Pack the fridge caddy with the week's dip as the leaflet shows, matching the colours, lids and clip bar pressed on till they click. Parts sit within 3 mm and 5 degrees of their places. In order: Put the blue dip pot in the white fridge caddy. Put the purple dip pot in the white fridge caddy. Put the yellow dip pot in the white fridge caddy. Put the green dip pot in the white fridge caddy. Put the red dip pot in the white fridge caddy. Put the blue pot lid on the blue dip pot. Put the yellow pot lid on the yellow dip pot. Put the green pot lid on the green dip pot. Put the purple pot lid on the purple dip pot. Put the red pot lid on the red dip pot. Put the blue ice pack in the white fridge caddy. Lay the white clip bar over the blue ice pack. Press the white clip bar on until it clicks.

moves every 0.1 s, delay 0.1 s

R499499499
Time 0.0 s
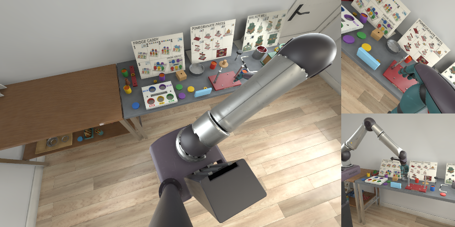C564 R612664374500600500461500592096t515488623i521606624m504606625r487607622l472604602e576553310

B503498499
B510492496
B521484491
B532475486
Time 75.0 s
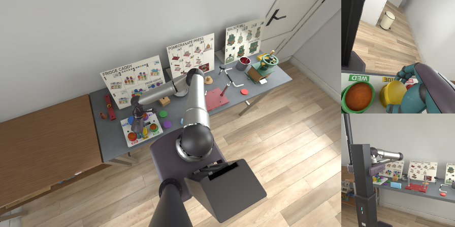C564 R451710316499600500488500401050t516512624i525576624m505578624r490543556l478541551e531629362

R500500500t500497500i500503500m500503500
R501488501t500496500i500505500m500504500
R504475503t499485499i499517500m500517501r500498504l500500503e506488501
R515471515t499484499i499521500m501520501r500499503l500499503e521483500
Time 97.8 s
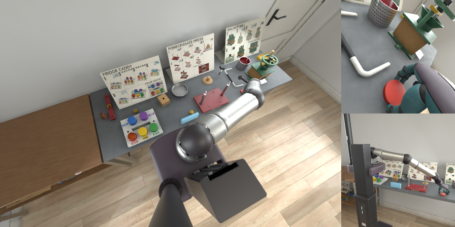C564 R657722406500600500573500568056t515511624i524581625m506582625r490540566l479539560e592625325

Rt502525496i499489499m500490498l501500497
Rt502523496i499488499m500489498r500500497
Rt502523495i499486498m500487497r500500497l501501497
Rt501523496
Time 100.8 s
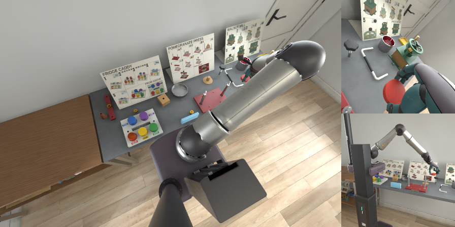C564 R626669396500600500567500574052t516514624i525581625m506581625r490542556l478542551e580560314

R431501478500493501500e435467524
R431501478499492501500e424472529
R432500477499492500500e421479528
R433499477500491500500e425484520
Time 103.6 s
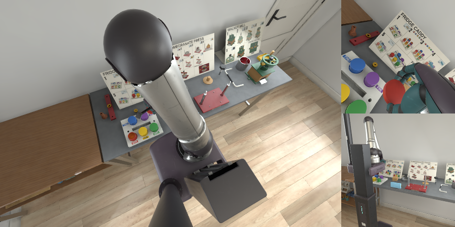C564 R467669337501600501441500581052t516514624i525581625m506581625r490542556l478542551e487533292

R447501457500478501500
R449503455499479501500
R451510454499480501500
R454520456499481500500
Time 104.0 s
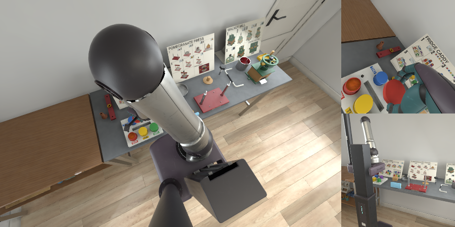C564 R450669324501600501424500565052t516514624i525581625m506581625r490542556l478542551e484534285

R461535463500484500500e450531490
R469548471500488501500e439543493
R480558481500492501500e434555498
R489562489e438561503
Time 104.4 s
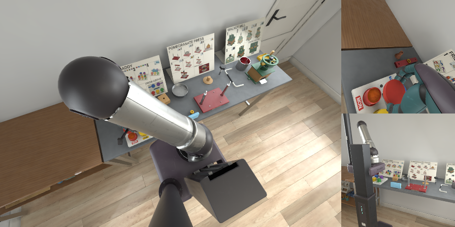C564 R435680311501600501413500549052t516514624i525581625m506581625r490542556l478542551e469543281

R497555496t500524495e450556505
R500543499e465546505
R502525500e481528503
Re491513501
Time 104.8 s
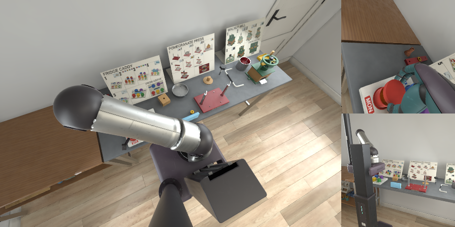C564 R432699308501600501411500546052t515514624i525581625m506581625r490542556l478542551e451562283

hold
hold
hold
Rt503524496i498487499
hold
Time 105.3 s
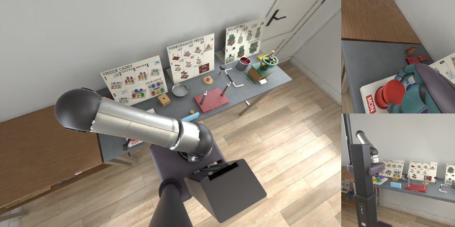C564 R432702308500600501411500546052t514514624i525581625m506581625r490542556l478542551e449565283

R502499500
hold
hold
hold
R503503500499500500500t502529494i498485498m500486497
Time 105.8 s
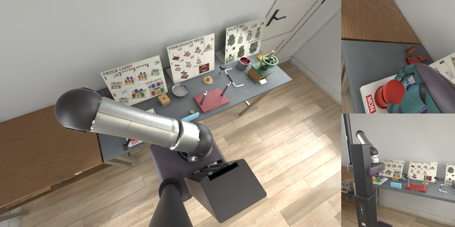C564 R433702308500600501411500546052t515514624i524581626m506581625r490542556l478542551e449565283

R503507500t504543486i497477495m500479494
R503511500t504545485i497476495m500478494
R502512500t505546483i497475494m500477493
R502511500
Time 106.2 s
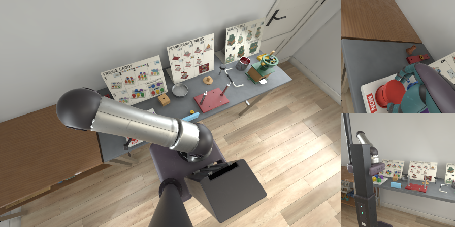C564 R433704308500600500411500546051t515514624i524580626m506580625r490542556l478542551e447567284

R501510500
R501509500500499501500
R501509499
R502509499
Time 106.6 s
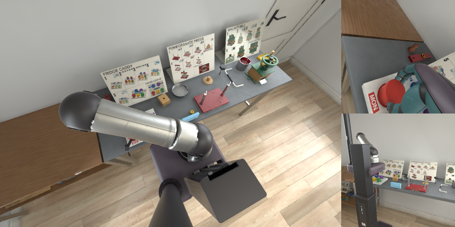C564 R433708308500600500411500545051t516515624i524581625m506580625r490542556l478542551e445571285

R501509499
R501511499
R502511499
R502511500
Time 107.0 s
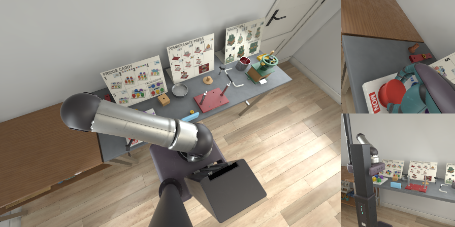C564 R432709309499600500411499545051t516514624i523580625m506580625r490542556l478542551e444573286

hold
hold
hold
R503507499t502537490i499482497m500483496
R503506499t501513498i500494499m500494499
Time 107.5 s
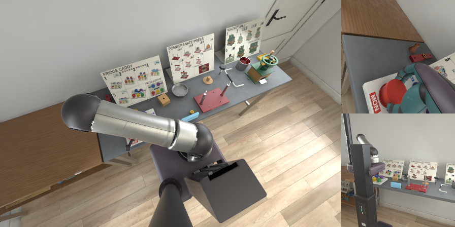C564 R432710309499600500411499545051t516514624i523579625m506579624r490542556l478542551e443574286

R503504499t500499500i500501500m500501500
R503499500t500497500i499503500m500503500
R506485501500497499500t500495500i499504500m500504500
R512471503500493499500t500488500i499512501m500512501r500500503l500499501e517471507
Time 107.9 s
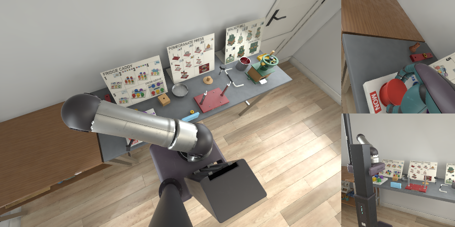C564 R433710308500600500411500545057t516510624i524582625m506582624r490542556l478542551e444574286

R528466510500484500500t500491500i500510500m500510501r500499504l501498505e522469523
R544471516500475500500t500497500i500504500m500503500r500498507l500499504e522477540
R557480520500468500500i501498500l500499503e521490555
R562486521499463500500r500501503l500500502e520499559
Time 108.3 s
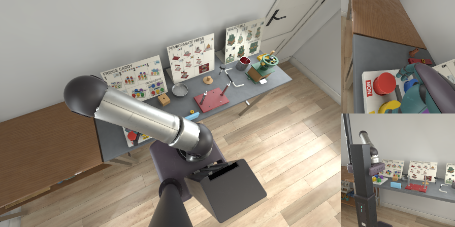C564 R440701312500600501405500530075t516502624i523592625m506592625r490541561l479540555e450565293

R565492520499459500500t500502500i500498500r500500502e518507557
R565495520499457500500r500500502l500500502e516512552
R564497520499456500500e513516545
R563497520499456500500m501500501l500500502e510518537
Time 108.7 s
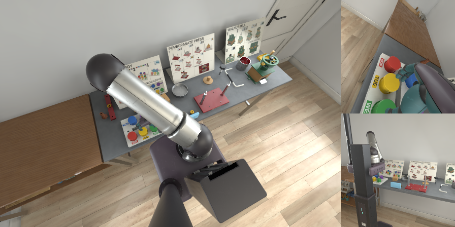C564 R461697318500600501401500484070t516504624i524589625m506590625r490541565l478540557e457566311

R563499520499455499500
R562499520499455499500r500499501l501500501
R561500520500455499500
R561500521500455499500
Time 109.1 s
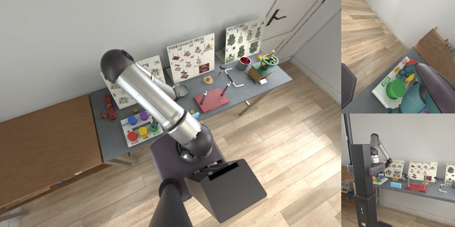C564 R485696326499600500427500431070t516504624i523589625m507590626r490540566l479540559e460572323

R562501521500455499500
R563501522500456499500e500523516
R564502522500457499500
R564502523500458500500
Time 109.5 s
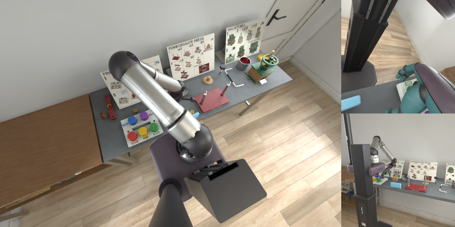C564 R506696333499600500472500404070t516504624i523589625m507590626r490540567l479540559e461578329

R564504522500461500500
R562505522500465499500
R552506518500472499500
R540507514500480499500
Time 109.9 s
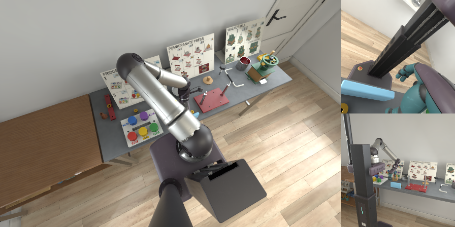C564 R525698339499600500512500401070t516504624i523589625m507590626r490540567l479540559e464585336

R523506508
R511504503500495499500
hold
hold
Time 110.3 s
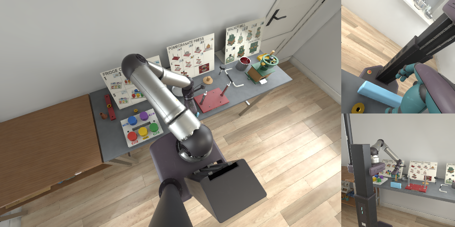C565 R535700342500600499529499404070t516504624i523589625m507590626r490540567l479540559e466589339

hold
hold
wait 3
R501506500501495501500t499507501i500495500m500495500
R502512500501491501500
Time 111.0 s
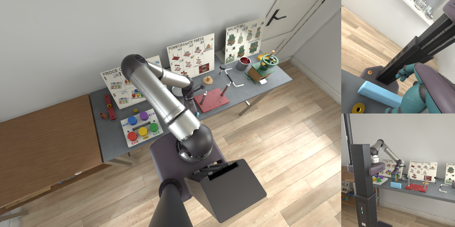C564 R535700342500600499530499405070t516505624i523589625m507589626r490540567l479540559e465589339

R502518500501490501500i500495500m500495500
R502521500501492500500t500503500i500495500m500495500
R501521500t500502500i500495500m500495500
R501519499t500503500i500495500m500495500
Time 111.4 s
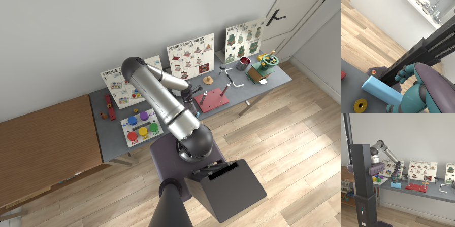C564 R535706343500600500540500408055t515512625i523582625m507582626r490540567l479540559e465592339

R501512499t500503500i500495500m500494500
Rt500503500i500495500m500494500
Rt500504500i500495500m500494500
Rt500504500i500495500m500494500
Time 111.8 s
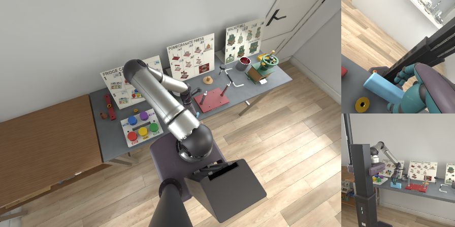C564 R535710343500600501540501409045t515515625i523575625m507575626r490540567l479540559e465596341

Rt500505500i500495500m500494500
Rt500505500i500495500m500494500
Rt500505500i500495500m500494500
Rt500506500i500495500m500494500
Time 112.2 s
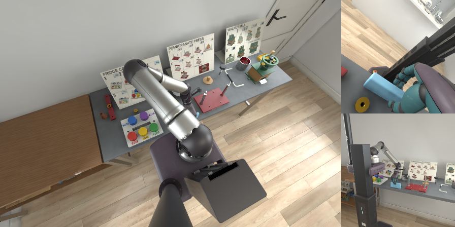C564 R535710343500600501540501409034t515520625i523570625m507568626r490540567l479540559e465596341

Rt500506500i500495500m500494500
Rt500506500i500495500m500494500
Rt500506500i500495500m500494500
Rt500506500i500495500
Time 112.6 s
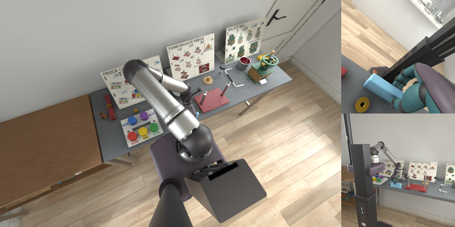C564 R535710343500600501540501409020t515527625i523563626m507561626r490540567l479540559e465596341

Rt500501499i500495500m500499499
Rt500505499i500499500m499496499
Rt501510498i500498499m499494498r500500499
Rt501514497i499496498m499493497r500500497l500500498
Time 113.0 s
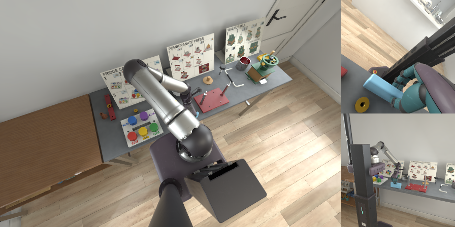C564 R535710343500600501540501409017t515528625i524560626m506560627r490540566l479540559e465596341

Rt501516496i499494498m500491496
Rt501515496r500500497l501500497
R501500499r500500497
R501498499r500500497l501500498
R501487499500505500500r500500497l500500498
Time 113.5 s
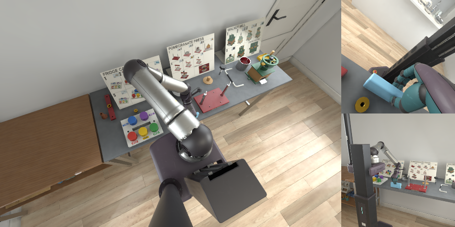C564 R535710343500600501540501409015t515529625i524560626m507559626r490540562l479540556e465596341

R501472500500511500500
R499454499500523500500r500500497l500500498
R494444498500533500500
R479450495500541500500r500501498l500501498
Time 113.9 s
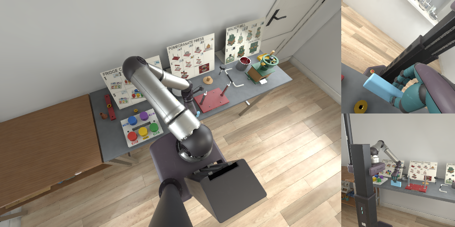C565 R535702343500600501529501404015t515529625i524560626m507559626r491540559l479540554e466591340

R464464493500545501500
R453480491500546501500
R449491491500546501500r499501499l500501499e498485490
R449497490500546500500
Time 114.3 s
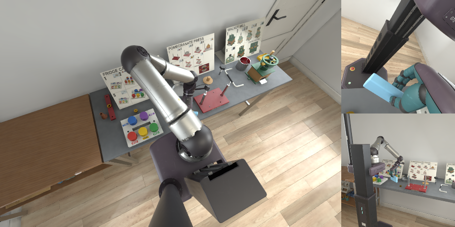C564 R527689341500600501485501401015t515529625i524560626m507559626r491540558l479541552e469579338

R450500490500546500500
R451500490500546500500r500502499
R452500491500546501500
R453499491501546501500
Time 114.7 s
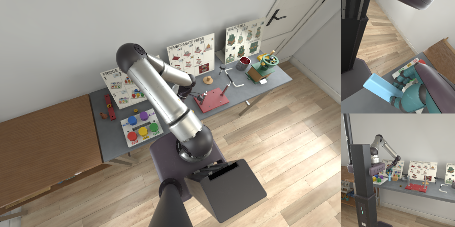C564 R507688338502600501431502428015t515529625i524560626m507559626r490542556l478542551e468574333

R453499491501546500500
R453499491500546500500e490480472
R452500491500546500500e488480467
R452500491500546500500e487479461
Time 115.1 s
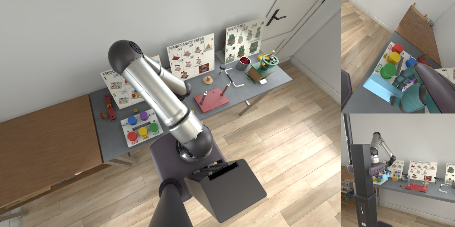C564 R491688336502600500403502475015t515529625i524560626m507559626r490543556l478542551e466567326

R452500490501546500500e487478453
R451499490501546500500e487478445
R450499489500547500500e488478437
R447499489500547500500e489480428
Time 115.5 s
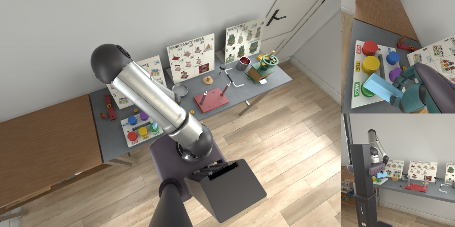C564 R475688334502600499403502522015t515529625i524560626m507559626r490543556l478542551e461560311

R445501488500546500500e489487422
R446511488500545499500e481504421
R451523487499542500500e473523426
R466532489499532500500e470536445
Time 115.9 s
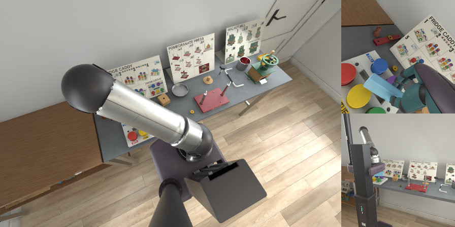C564 R454688331501600498434503575015t515529625i524560626m507559626r490543556l478542551e457555287

R482533492500520500500e474538466
R496523497e483527484
R501511499
hold
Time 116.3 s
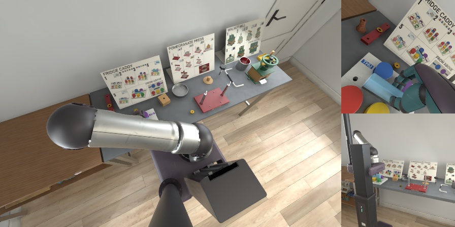C564 R446699329501600497459503591015t515529625i524560626m507559626r490543556l478542551e448566274

hold
hold
R501502500
R501505501499500500500
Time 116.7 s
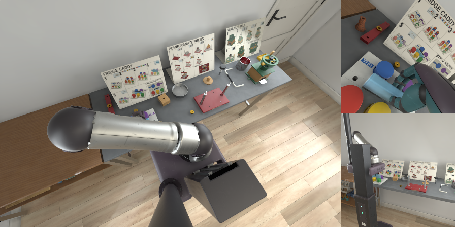C564 R446700329501600497459503591015t515529625i524560626m507559626r490543556l478542551e447567273

R501507502
R501507502
R502507501
R501507500
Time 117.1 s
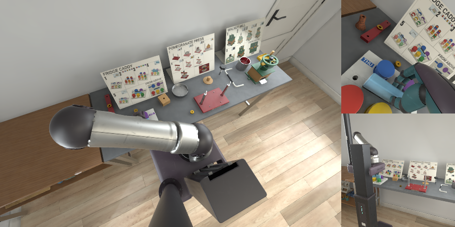C564 R446702329501600496459504591015t515529625i524560626m507559626r490543556l478542551e446569275

R501508499
R501510499
R502511499
R502511500
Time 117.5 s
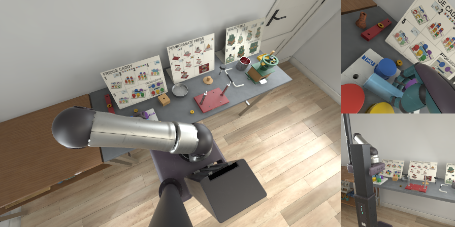C564 R446705329501600496459504591015t515529625i524560626m507559626r490543556l478542551e444573275

R502507500
R501503500
hold
hold
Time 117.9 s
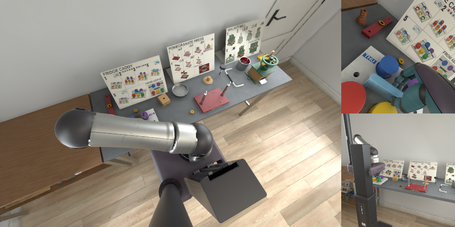C564 R446709329501600496459504591015t515529625i524560626m507559626r490543556l478542551e443576276

Rt500511497i499495498m499494497
R501498500t500504499i500498499m500498499
R501497500t500499500i500501500m500501500
R501495500t500497500i500503500m500503500
R502490499t500495500i500505500m500505500
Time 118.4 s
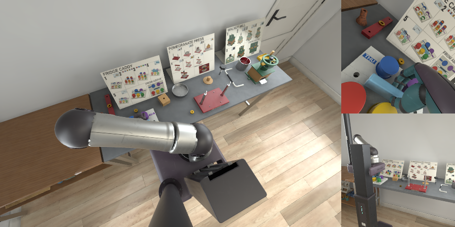C564 R446708329501600496459504591017t515528625i524561626m507561627r490543556l478542551e443576276

R504483501500499500500t500494499i500507500m500508499r500500503l500499501
R513476510500495500500i500505500m500505499r500499504l500498505
R525473521500491500500t500501500i500502500m499502499r500498507l500499504
R538477533500487500500t500503500r500499504l500499503
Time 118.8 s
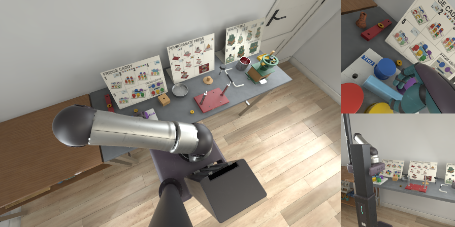C564 R446705330501600496458504591029t515523625i524567626m507567626r490542558l478541552e445571278

R546484539500484500500r500501503l500500502e520489569
R550492543500482501500t500502500r500500502e519500574
R550496543500480501500l501500502
R551499542500479501500
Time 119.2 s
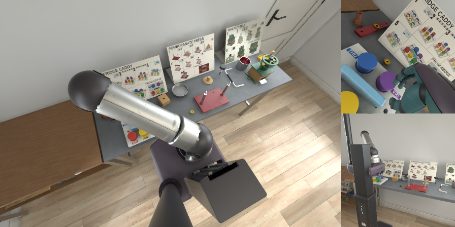C564 R458697341502600497445504583027t515525624i524568625m506568625r490542563l478540556e452565299

R551500542500478501500r500499502l500500502
R551500542500478501500l500500502e530516561
R550499542500477501500
R549499540500477500500
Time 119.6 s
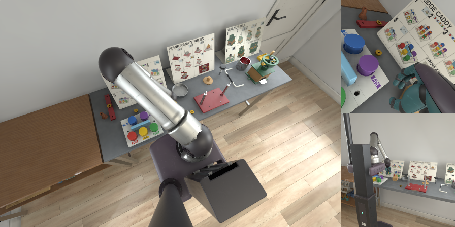C564 R477697357502600498423503564026t515526625i524568625m506568625r490540566l478540559e462569323

R549499540501477500500
R549500540501477500500e533524542
R549500540500477501500e532526539
R549500541500477501500e534528537
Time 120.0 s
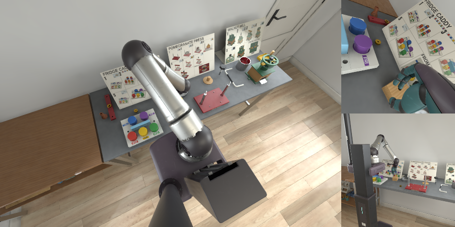C564 R492697370502600499410502544026t515526625i524568625m506568625r490540566l478540560e473576339

R550499541500478501500e536528534
R551499542500478501500
R551500542500478500500
R551500543500479500500
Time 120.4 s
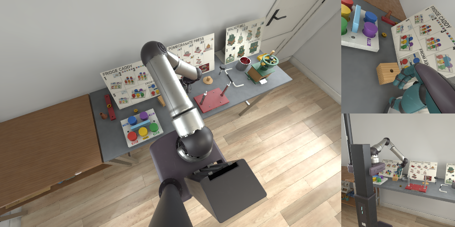C565 R511697386501600499401501514026t515526625i524568625m506568625r490540566l478540560e485585351

R550500543500480500500
R550501543500482501500
R548503541501484501500
R539507533501488501500
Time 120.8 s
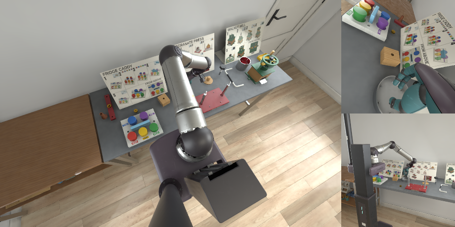C565 R529697401501600499401501490026t515526625i524568625m506568625r490540566l478540560e502596360

R528508524501491500500
R515506513
hold
hold
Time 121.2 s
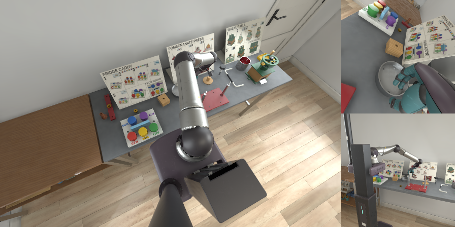C565 R540700411500600499403500477026t515526625i524568625m506568625r490540566l478540560e515606363

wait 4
R499499499
hold
hold
B500498500
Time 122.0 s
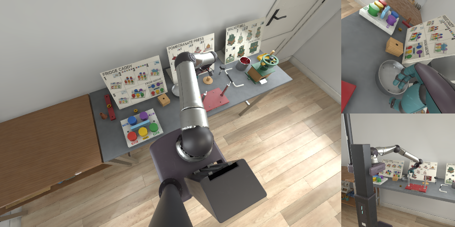C565 R540700411500600500403500477026t515526625i524568625m506568625r490540566l478540560e516606363

B499491500
B498481500
B498470500
B497461500
